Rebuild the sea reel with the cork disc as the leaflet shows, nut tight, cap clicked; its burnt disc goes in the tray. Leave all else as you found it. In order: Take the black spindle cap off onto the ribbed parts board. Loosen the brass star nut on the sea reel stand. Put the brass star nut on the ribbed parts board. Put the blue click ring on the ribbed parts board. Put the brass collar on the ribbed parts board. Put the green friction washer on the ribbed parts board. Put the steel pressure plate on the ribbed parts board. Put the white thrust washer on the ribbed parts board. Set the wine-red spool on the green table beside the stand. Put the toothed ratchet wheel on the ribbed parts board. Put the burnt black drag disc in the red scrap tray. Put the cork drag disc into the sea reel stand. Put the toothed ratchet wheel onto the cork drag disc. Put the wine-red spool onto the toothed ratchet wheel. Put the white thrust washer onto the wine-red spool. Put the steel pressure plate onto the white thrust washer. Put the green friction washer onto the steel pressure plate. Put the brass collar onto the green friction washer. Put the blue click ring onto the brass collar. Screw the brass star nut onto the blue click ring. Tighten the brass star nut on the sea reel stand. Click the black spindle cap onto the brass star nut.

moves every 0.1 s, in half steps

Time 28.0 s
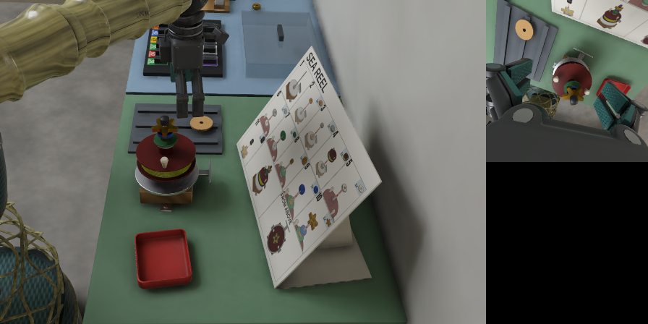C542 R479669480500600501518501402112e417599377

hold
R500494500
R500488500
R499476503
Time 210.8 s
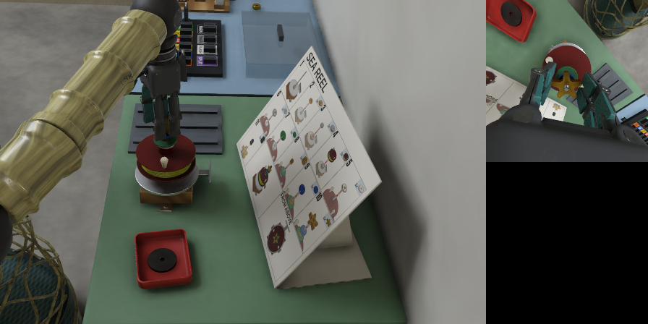C542 R467677469500600500454500589050e420638360

hold
R500500504500542500500e497488503
R499500507500586500500
R500500509500604500500e480456509
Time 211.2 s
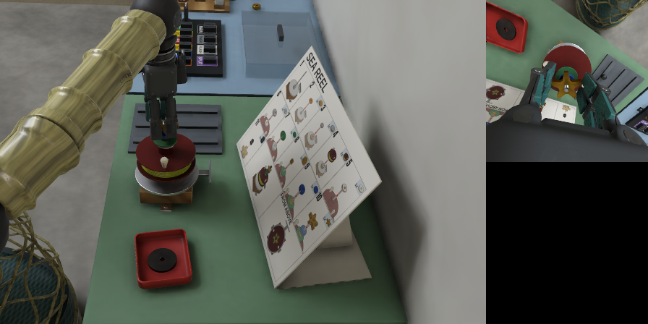C542 R467677469500600500483500599050e418635361

R500500509500608500500e479456511
R501500508500610500500e478452514
R503500507500610500500e477450517
R503500507500608500500e476448519
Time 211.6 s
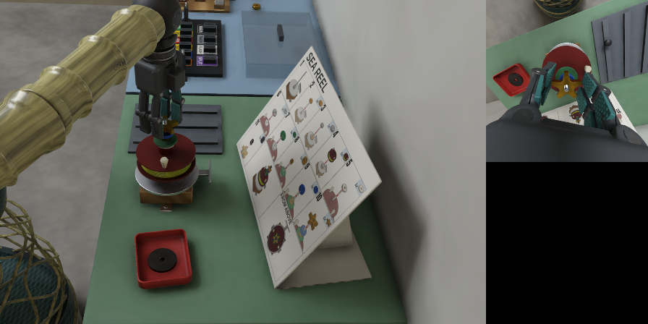C542 R467677471500600500561500579050e413624363

R505500507500608500500e475448522
R507500506498610501500e473448523
R506500504498612501500e471448528
R508500503498612501500e469446529
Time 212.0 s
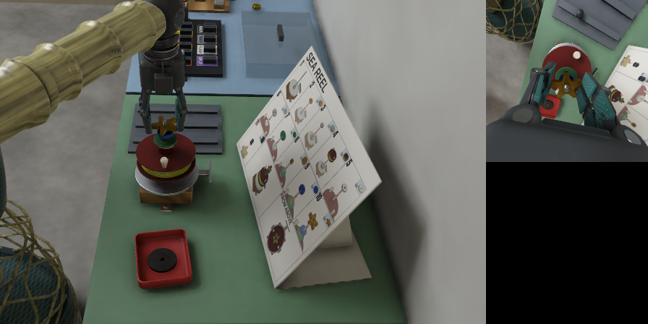C542 R468677472500600501600500508050e407613368

R507500501498614501500e468444532
R506500499498614501500
R505500498498614501500e464444538
R505500498498614501500
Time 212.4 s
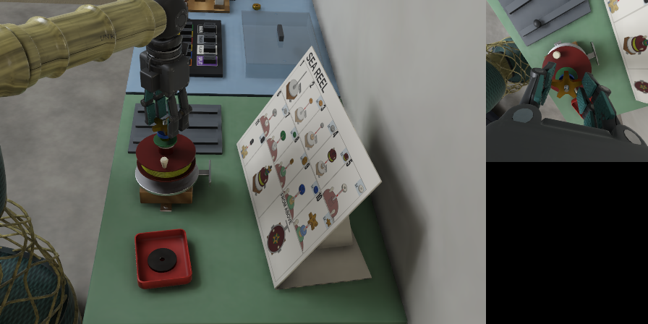C542 R469677472500600501571500430050e400601375

R505500496498614501500e461446546
R503500497498612501500
R500500496498612501500e456446554
R500500496496614502500
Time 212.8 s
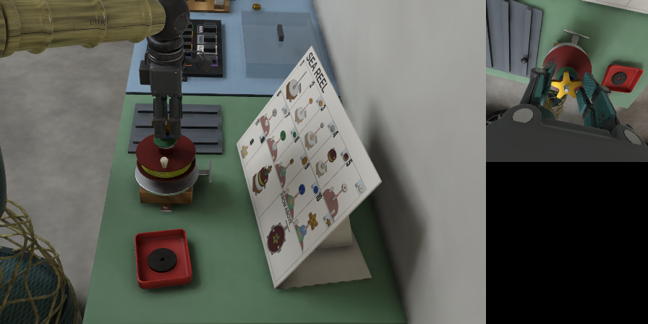C542 R470677470500600501493501400050e390589386

R498500495498614501500e455448566
R497500497498614501500
R495500498498614501500e452452580
R495500498496614502500
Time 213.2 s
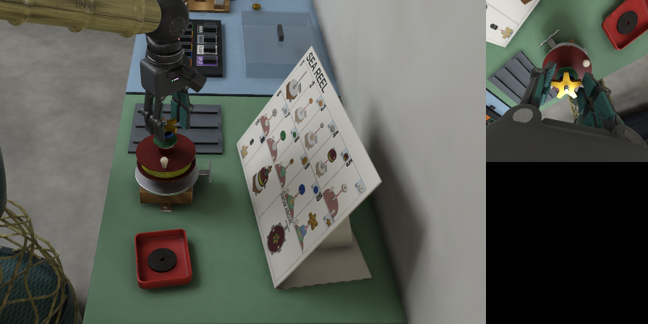C542 R470677469500600501419501442050e380578401

R493500499496612502500e453462593
R494500501496588502500
R497500503498540501500
R499500503498510501500
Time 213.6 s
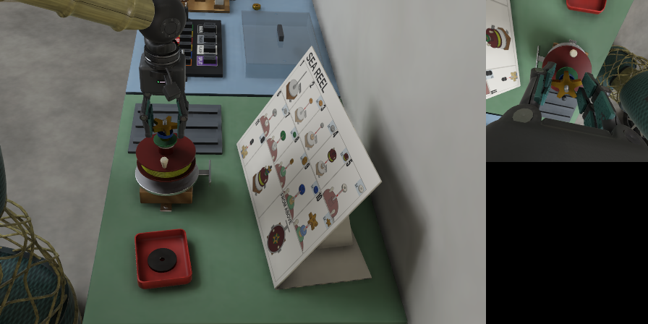C542 R469677468500600501400500498050e372572415

hold
hold
R500500504498498501514
hold
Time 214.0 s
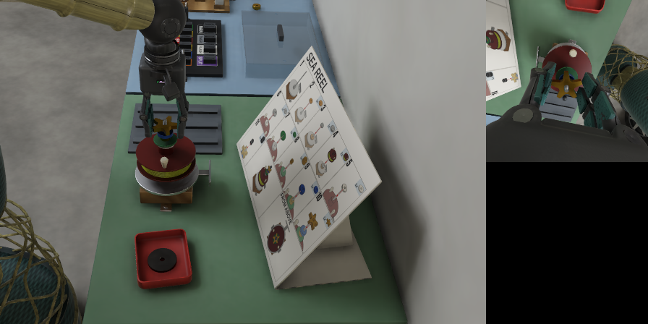C542 R469677468501600500400501499053e372572416

hold
R500500500
R500500500500474500500
R503500503501430502500e533522435
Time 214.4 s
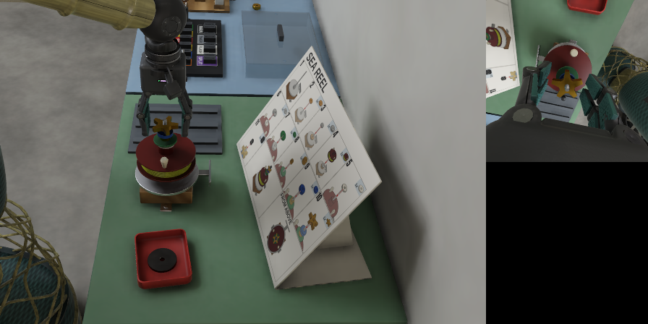C542 R469677469500600500400500491064e373572414

R505500502501400502500
R507500501503392501500e549542413
R503498507502390499500e549546417
R503500507500390500500e548548426
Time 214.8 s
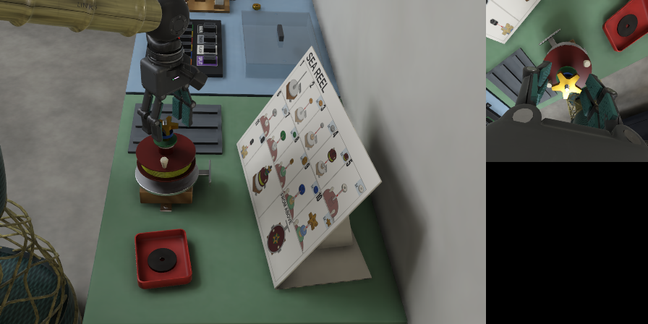C542 R470677470500600500437500423064e383581396

R502500505500392500500e548552435
R501500506500392500500
R497500508501390502500e546554445
R497500508501392502500
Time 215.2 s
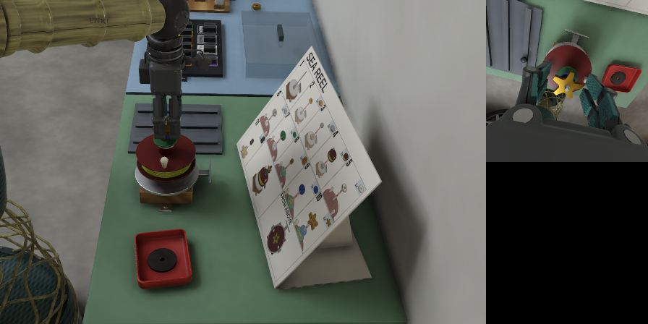C542 R470676471500600500515500401064e393592383

R498502505503392501500e543554453
R493500505500392500500e542556456
R495500502500392500500e538556462
R495500502501390502500
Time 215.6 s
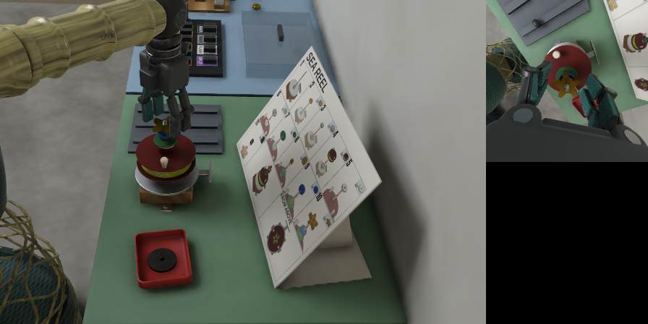C542 R469677472500600500583500444064e402604373

R494500501501390502500e534554468
R492500501500390500500
R494502501500390500500e532554473
R493500499500390500500
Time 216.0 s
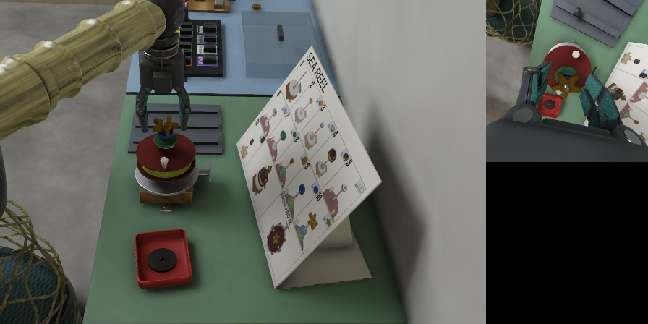C542 R468676472500600500597500525064e409616367

R496502495501392502500e529554476
R496500495501390502500
R498500495500392500500e525552482
R498500495500394500500
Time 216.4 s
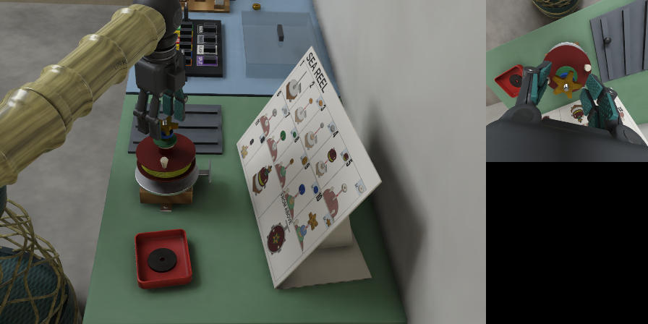C542 R467676471500600500547500588064e415627363

R499502494500396500500e526552489
R502500495500396500500
R503500497501410502500e520540496
R499500498498452501500
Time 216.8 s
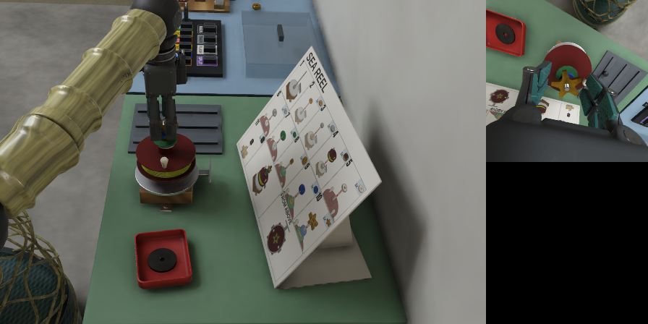C542 R467676469500600500474500597064e419637360

hold
R499498503500500500500
hold
R500500500500500500476
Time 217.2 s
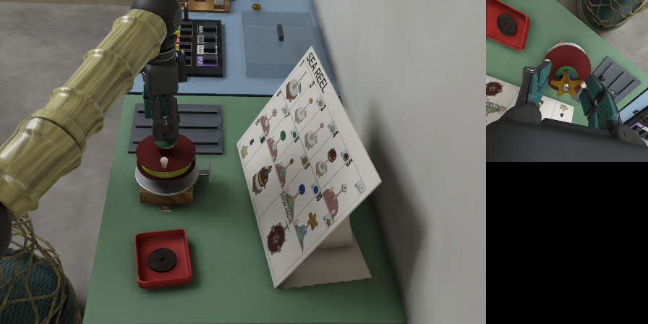C542 R467677469500600500469500595064e420637360

hold
hold
hold
hold
hold
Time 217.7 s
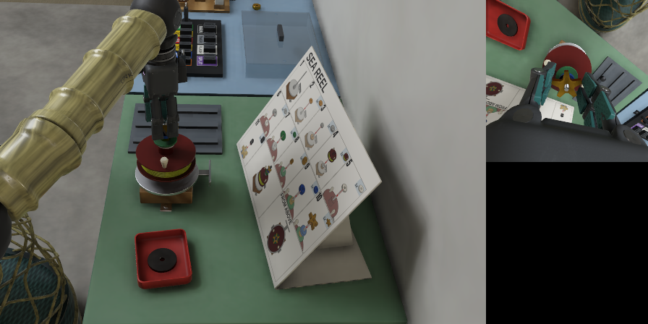C542 R467677469500600500468500595050e419637360

R499500503500516500500
R498500505500558500500e491478504
R499500507500592500500
R500500509500602500500e480458509
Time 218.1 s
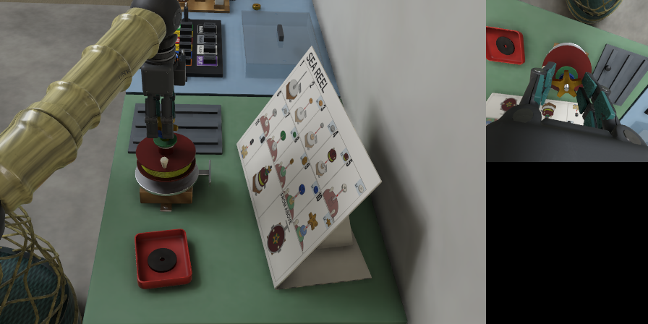C542 R467677470500600500507500600050e417632361

R500502509500604500500e479458511
R501502508500606500500e478454514
R503502507500608500500e474450516
R503502507500610500500e473448518
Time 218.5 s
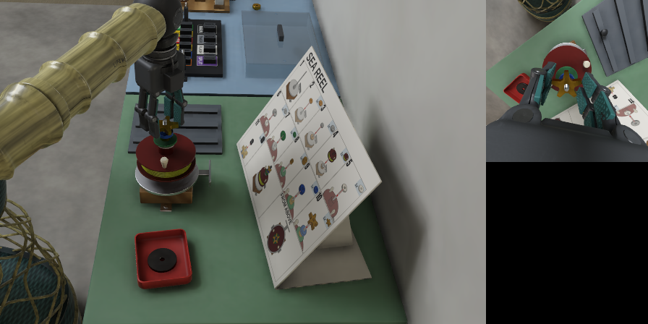C542 R467677471500600500577500564050e412622364

R505502507499610498500e473450523
R506502504499610498500e471450524
R506502504500610500500
R505502502498610501500e469446529
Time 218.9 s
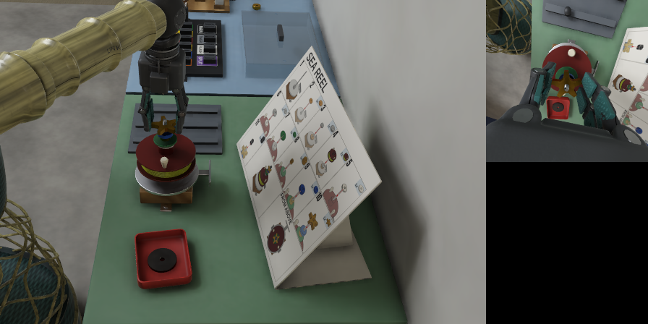C542 R468677472500600501599500485050e406611370

R507502501497608499500
R506502499498608501500e467446534
R505502498498610501500e466448537
R503502497498610501500
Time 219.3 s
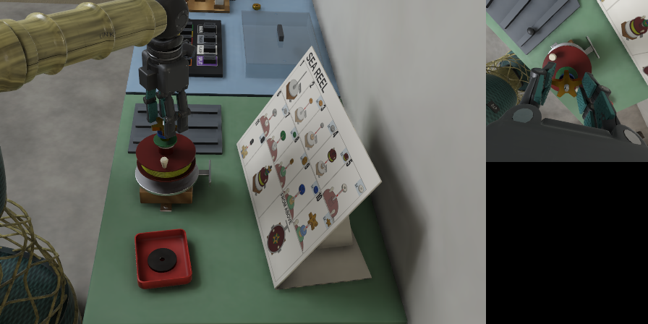C542 R470677471500600501555501417050e398599377

R503502497498608501500e462448547
R502502495498608501500e463452549
R500502496498610501500e459450555
R498502496498610501500
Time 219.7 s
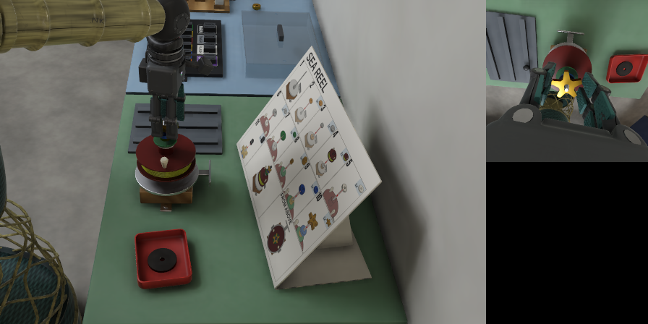C542 R470677470500600501475501403050e389587387

R498504496498608501500e456450569
R497504497496610502500e456454574
R495504498496610502500
R495504498496610502500e454458590
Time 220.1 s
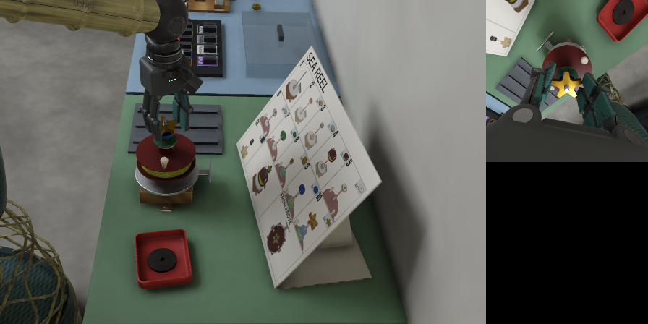C542 R470677469500600501412501453050e378577403

R496504500496600502500
R496502502498560501500
R499502503498520501500
hold
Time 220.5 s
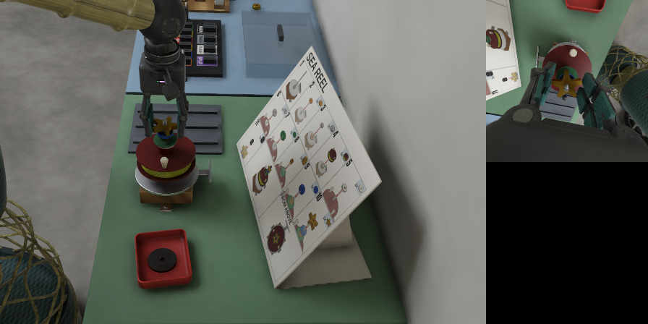C542 R469677468500600501400500499050e372572414

hold
R501500502500500500500
hold
hold
hold
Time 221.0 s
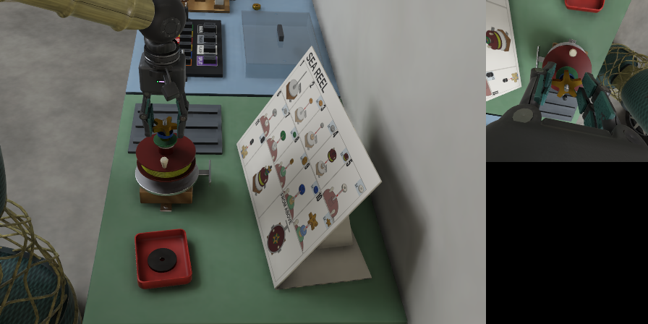C542 R469677468500600501400500500050e372572414

R501500502500498500514
hold
hold
hold
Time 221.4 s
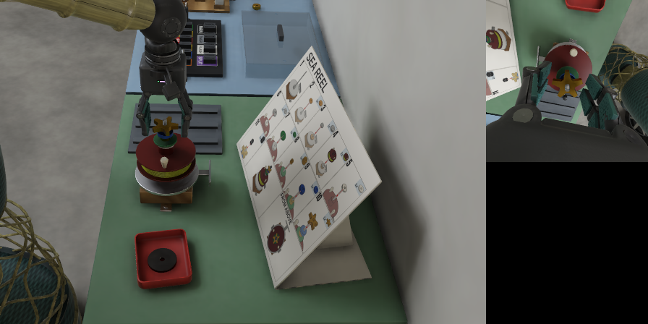C542 R469677468500600501400501500064e372572414

R498500501498494501500
R501502502498456501500
R503502503500414500500e539528430
R505502502500394500500
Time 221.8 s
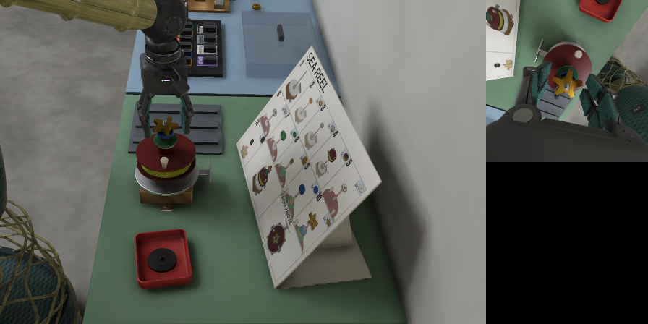C542 R469677469500600500406500467064e376575407

R506500504501390502500e552546418
R504500509501390502500
R503500507500390500500e549552428
R501500506502390499500e549552433
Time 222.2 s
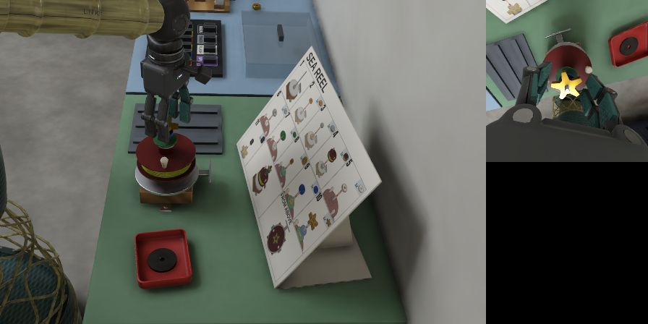C542 R470677470500600500461500408064e387585391

R499500507503390501500
R499500507501390502500e545554448
R497500508500392500500
R495500504500390500500e542556456
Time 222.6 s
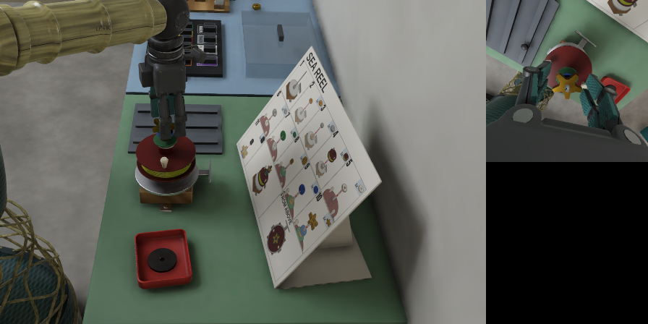C542 R470677471500600500543500410064e397597379

R493500505500392500500
R495502504501392502500e537556464
R495500502501390502500
R494500501501390502500e534556468
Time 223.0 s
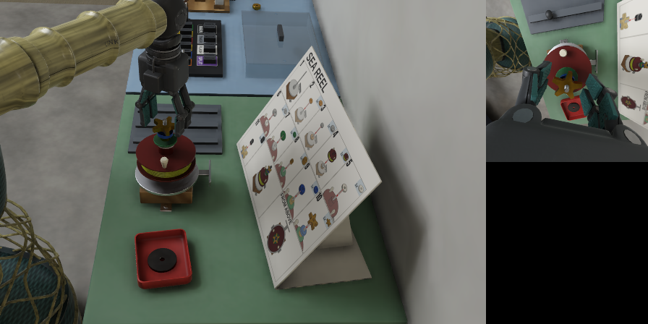C542 R469677472500600500596500471064e405609371

R491500500500392500500
R493502499500392500500e530554474
R495500498500392500500
R496500495501390502500e528554479
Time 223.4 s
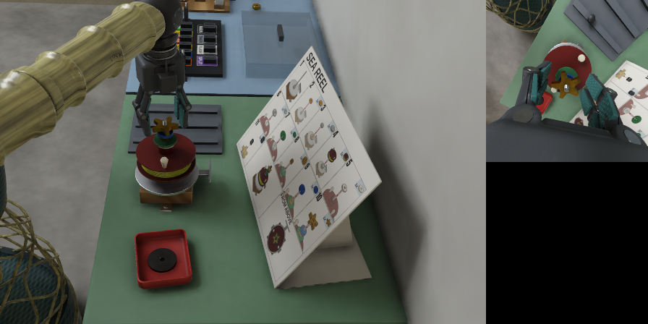C542 R467677471500600500586500551064e411620365

R496500495501390502500
R498502495500392500500e526552484
R499500494500394500500
R500500496500394500500e526550489
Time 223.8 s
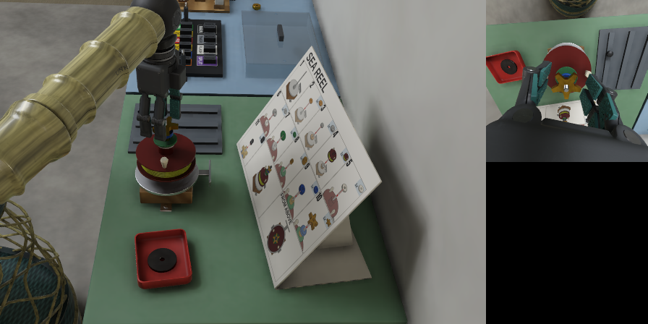C542 R467677470500600500520500598064e416631361

R502500495500398500500
R501502497500428500500e515534495
R500500500500472500500
R498498501498494501500
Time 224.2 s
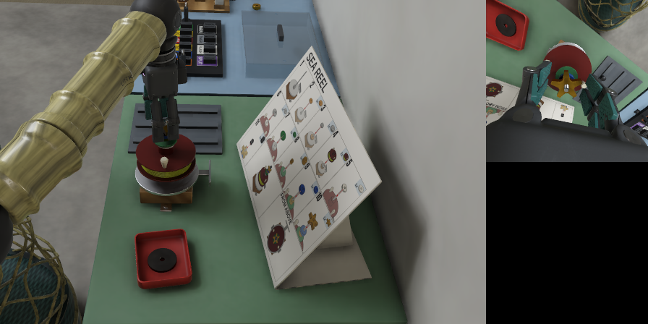C542 R467677469500600500469500595064e420638360

hold
R501500502500500500476
hold
hold
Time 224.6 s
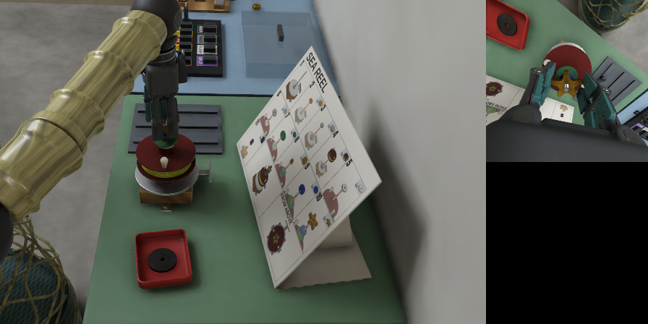C542 R467677469500600500468500595050e420638360

hold
R498500501500502500500
R499500503500532500500
R498500505500574500500e486470504
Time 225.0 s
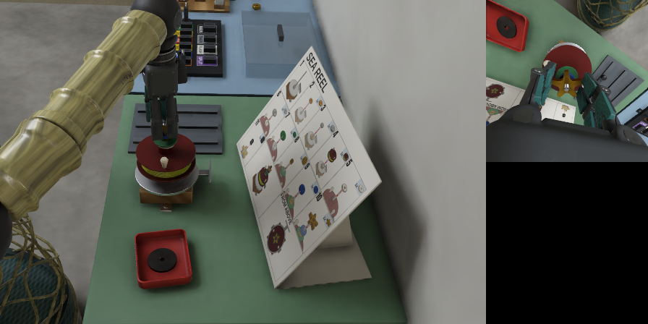C542 R467677469500600500478500597050e419636361

R497500508500600500500
R499500507500606500500e478454510
R500500509500604500500
R501502508500608500500e476454515
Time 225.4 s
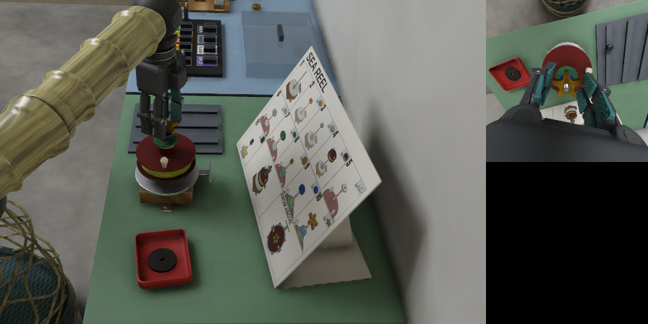C542 R467677470500600500552500586050e415627363

R503502507500610500500e477454517
R503502507500610500500e474450520
R505502507499610498500e473448523
R504502505497610499500e472448525
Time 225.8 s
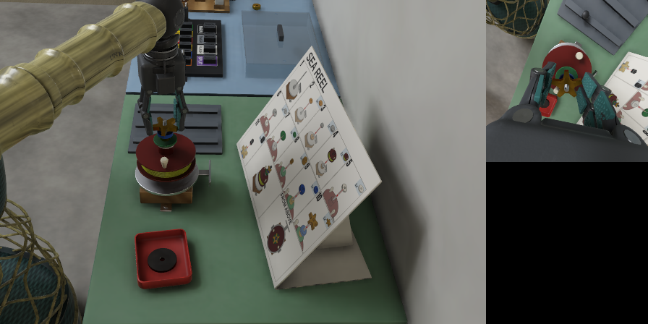C542 R468677471500600500598500519050e409616367

R506502504498610501500
R505502502498610501500e468446532
R506502499498610501500
R506502499498610501500e465448535
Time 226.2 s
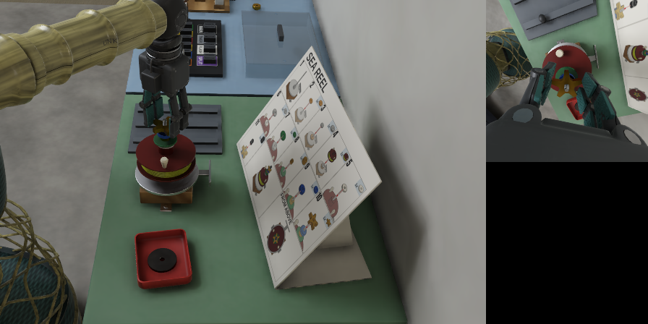C542 R469677471500600501580500439050e401604373

R505502498498610501500
R503502497498608501500e464448542
R503502497497610499500
R502502495498608501500e459448551
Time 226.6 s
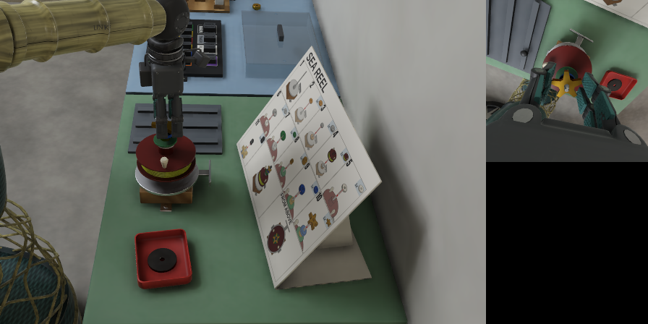C542 R470677470500600501509501400050e393592382

R500502496498610501500e459450555
R498502496498610501500e457450562
R498502496498610501500
R497504497498608501500e454454575
